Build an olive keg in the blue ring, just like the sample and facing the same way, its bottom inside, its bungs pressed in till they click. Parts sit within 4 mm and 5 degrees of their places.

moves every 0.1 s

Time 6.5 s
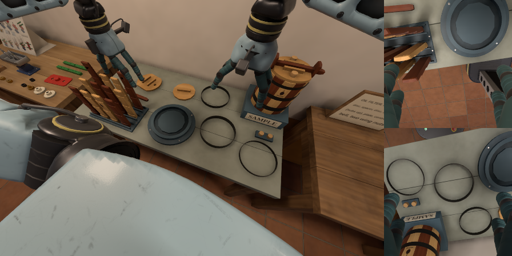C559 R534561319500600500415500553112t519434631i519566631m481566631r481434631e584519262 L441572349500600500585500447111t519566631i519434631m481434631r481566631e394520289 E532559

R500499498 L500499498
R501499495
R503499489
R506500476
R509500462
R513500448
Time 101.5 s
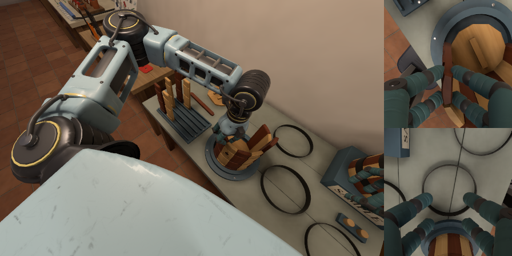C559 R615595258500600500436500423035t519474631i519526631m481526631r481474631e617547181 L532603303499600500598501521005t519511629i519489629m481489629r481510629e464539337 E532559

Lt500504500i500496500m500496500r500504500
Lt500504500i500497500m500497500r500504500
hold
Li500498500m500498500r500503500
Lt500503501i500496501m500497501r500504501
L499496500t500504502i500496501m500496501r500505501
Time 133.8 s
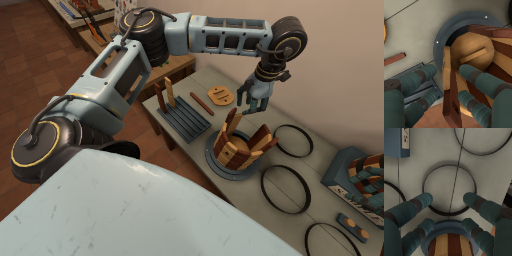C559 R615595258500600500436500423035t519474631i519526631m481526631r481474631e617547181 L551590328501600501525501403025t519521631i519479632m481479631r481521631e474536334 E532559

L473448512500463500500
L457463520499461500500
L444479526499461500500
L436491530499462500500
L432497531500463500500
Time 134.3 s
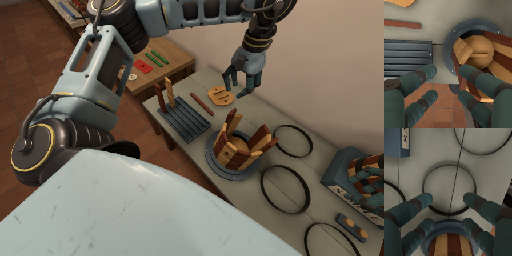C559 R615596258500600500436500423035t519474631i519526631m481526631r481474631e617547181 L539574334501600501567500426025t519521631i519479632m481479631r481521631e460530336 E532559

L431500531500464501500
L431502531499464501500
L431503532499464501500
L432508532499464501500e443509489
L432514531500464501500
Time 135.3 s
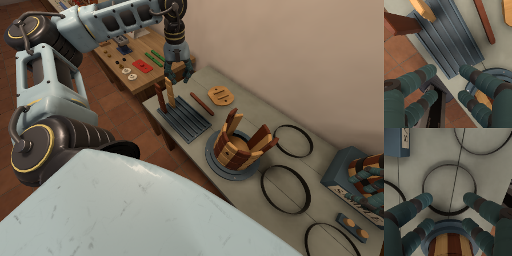C559 R615595258500600500436500423035t519474631i519526631m481526631r481474631e617547181 L487583360501600500598499519025t519521631i519479632m481479631r481521631e417539327 E532559

L438530528500465501500
L441528527500467501500
L447525524500470501500
L457520519500476501500
L469515513501482501500
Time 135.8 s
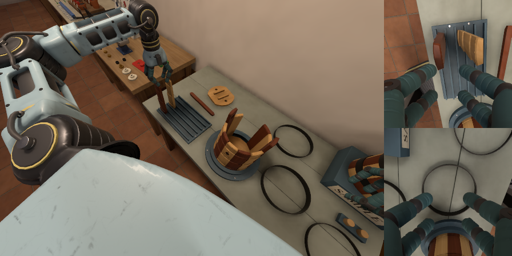C559 R615595258500600500436500423035t519474631i519526631m481526631r481474631e617547181 L465594370501600499581500558025t519521631i519479632m481479631r481521631e407545320 E532559

L481509508501489501500
hold
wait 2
L499500499500500500500
hold
hold
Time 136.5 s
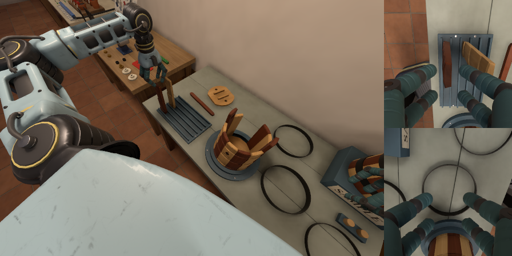C559 R615595258500600500436500423035t519474631i519526631m481526631r481474631e617547181 L460596372500600500575500566025t519521631i519479632m481479631r481521631e406545319 E532559

hold
hold
L501499498
hold
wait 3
L500506499
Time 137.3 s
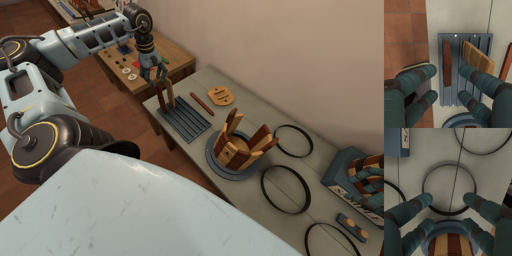C559 R615595258500600500436500423035t519474631i519526631m481526631r481474631e617547181 L461596372500600500575500566025t519521631i519479632m481479631r481521631e406545319 E532559

L500512499
L499518499
L499520500t500494500i500506500m500506500r500495500
L499518500t500490500
L499515499t500495500i500506500m500506500r500495500
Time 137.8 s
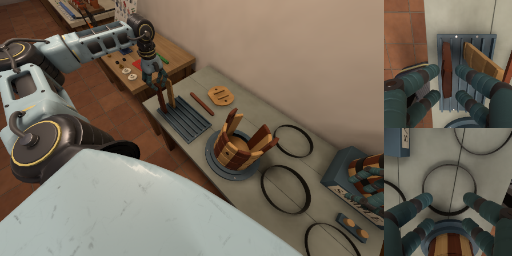C559 R615595258500600500436500423035t519474631i519526631m481526631r481474631e617547181 L461603372500600500575500566015t519514631i519483632m481483631r481517631e406546319 E532559

L500509499t500495500i500506500m500506500r500495500
L500505499i500506500m500505500r500495500
Lt500499499i500503499m500502499r500498499
Lt500493497i500511495m500511495r500489496
Lt500486494i500521490m500520490r500481491
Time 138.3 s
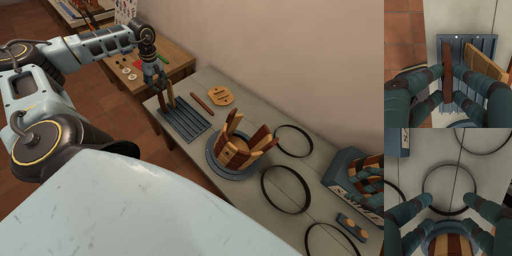C559 R615595258500600500436500423035t519474631i519526631m481526631r481474631e617547181 L461605372500600500575500566006t519511630i519488631m481489630r481512630e406547319 E532559

L499498499t500481491i500527484m500527485r500473485
L499492499t500481490i500529482m500528483r500472483
L500484499i500528483m500527484r500473484
L500473497500501500500t500483491i500527484m500526485r500475485
L500463495500504500500m500525486r500475486
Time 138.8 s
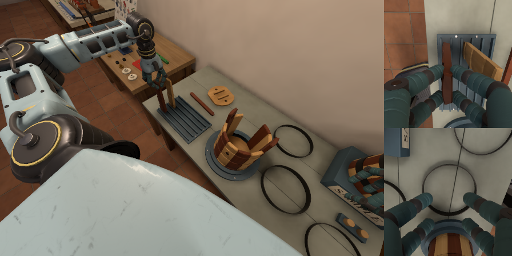C559 R615595258500600500436500423035t519474631i519526631m481526631r481474631e617547181 L461600372500600500576500565004t519510630i519489631m481490630r481511630e405546319 E532559

L502459485500512500500
L507461475500522500500
L524472471500531500500e504492502
L543484473500538500500e516489514
L559493477500542501500
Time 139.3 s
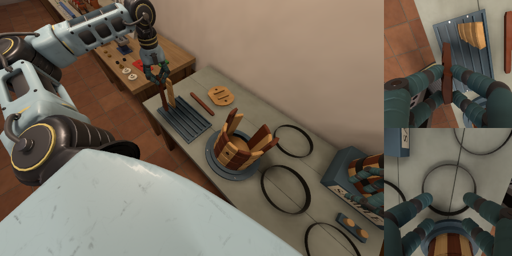C559 R615595258500600500436500423035t519474631i519526631m481526631r481474631e618547182 L466589365500600501591499542004t519510630i519489631m481490630r481511630e406544319 E532559

L567498480500543501500
L570499481500543500500
L570499481499543499500
L570499481499544499500
L571499481500544499500e554489524
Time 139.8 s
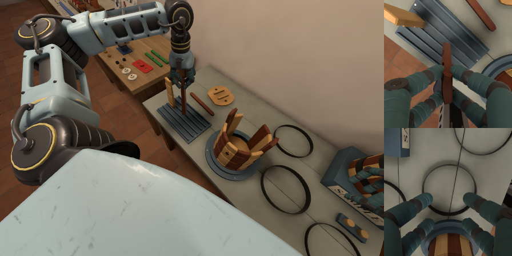C559 R615595258500600500436500423035t519474631i519526631m481526631r481474631e617547181 L495588357499600500598501479004t519510630i519489631m481490630r481511630e422540330 E532559

L572500482500544499500
L572500483500544499500
L571500482500544499500
L571499482500543499500
L571499482500543499500
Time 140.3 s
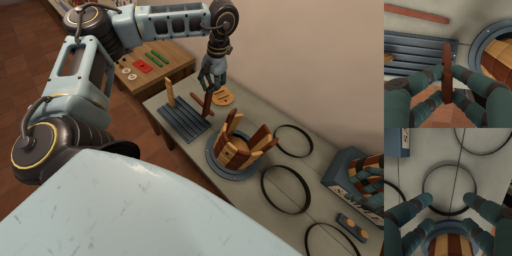C559 R615595258500600500436500423035t519474631i519526631m481526631r481474631e617547181 L523588350499600500570501429004t519510630i519489631m481490630r481511630e445537337 E532559

L571500482500543499500
L572500482500544499500
L571500481500544499500
L569500477500544499500
L565499472500543498500
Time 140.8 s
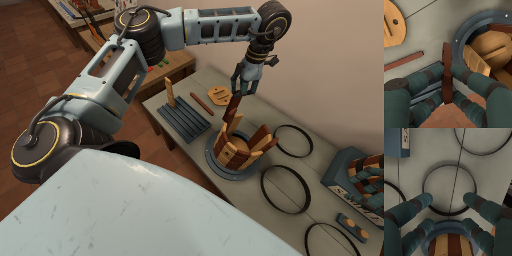C559 R615595257500600500436500423035t519474631i519526631m481526631r481474631e617547181 L550588343499600500519500402004t519510630i519489631m481490630r481511630e472537334 E532559

L556499463500542498500
L545501456500539498500
L526509460500532499500
L509517469500524499500e509506496
L496521483500515499500e496507503
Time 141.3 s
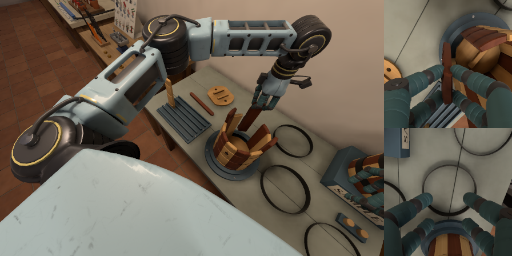C559 R615596258500600500436500423035t519474631i519526631m481526631r481474631e616547182 L564591329500600500474500404004t519510630i519489631m481490630r481511630e487539329 E532559

L489520493e491506506
L490514499
L493507500
hold
hold
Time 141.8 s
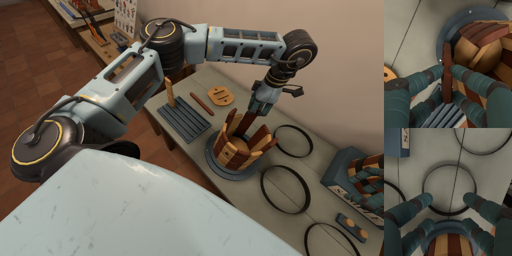C559 R615596258500600500436500423035t519474631i519526631m481526631r481474631e617547181 L561596328500600500469500405004t519510630i519489631m481490630r481511630e484540330 E532559

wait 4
L498499500
hold
L497499500
hold
hold
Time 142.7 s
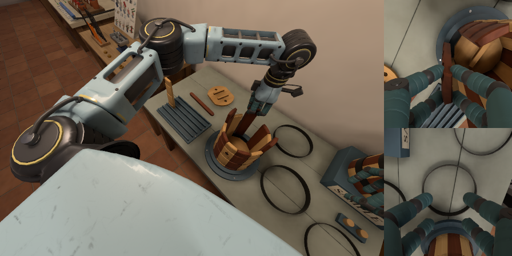C559 R615596258500600500436500423035t519474631i519526631m481526631r481474631e617547181 L561596329500600500470500405004t519510630i519489631m481490630r481511630e484540330 E532559

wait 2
L496499497
L493500494501501500500
L489501491501502500500
L488503491
L489505494500502500500
